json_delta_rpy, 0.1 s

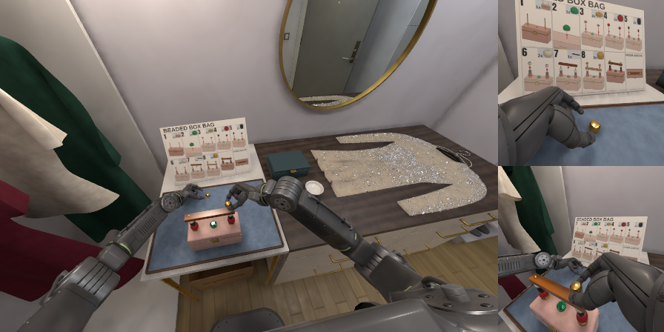R 435 -4 1076, -12 70 -71, 98 18 0, 9, tips 14 24 105, 13 53 106, 6 38 53, -8 36 47, -19 35 43. L 639 127 879, 13 -70 -71, -98 -18 0, 22, tips 12 -15 105, 13 -64 106, 5 -36 62, -8 -34 55, -18 -33 50. Base. Camera 134 -14 1538, 70 -12 -71, -17 -98 0

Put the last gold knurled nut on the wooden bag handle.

{"right": {"position": {"x": 0.4, "y": -0.6, "z": -4.8}, "rotation": {"roll": 0.3, "pitch": -1.0, "yaw": 0.0}, "grip": 0.00}, "left": {"position": {"x": 0.9, "y": -2.7, "z": -2.1}}}
